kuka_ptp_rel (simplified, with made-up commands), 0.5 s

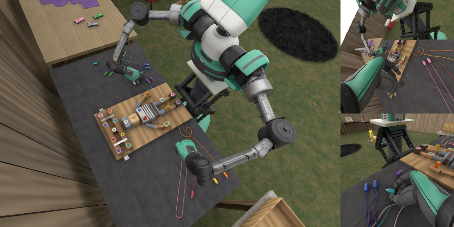R joints 89 47 -124 74 -48 92 87, 331 -307 6, -53 -31 -79, -50 87 0, 9, tips 21 30 125, 21 64 125, 5 44 116, -9 32 67, -20 35 61. L joints 99 69 -90 82 130 -94 -110, 461 336 222, 17 -11 -98, 52 86 0, 9, tips 21 -30 124, 21 -63 125, 5 -44 116, -9 -33 67, -20 -34 60. Torso joints 281. Base. Camera 671 409 928, -34 -33 -88, -83 55 12

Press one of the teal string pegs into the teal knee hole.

R: PTP_REL {A1 -0.64, A2 0.31, A3 -0.18, A4 0.05, A5 -0.32, A6 -0.61, A7 -0.50}
R: GRIP(8.9)
R: SET_ring({ring_x 1.2, ring_y 1.0, ring_z -1.0})
L: PTP_REL {A1 0.03, A2 -0.06, A3 0.00, A4 0.04, A5 -0.02, A6 0.03, A7 0.10}
L: GRIP(9.3)
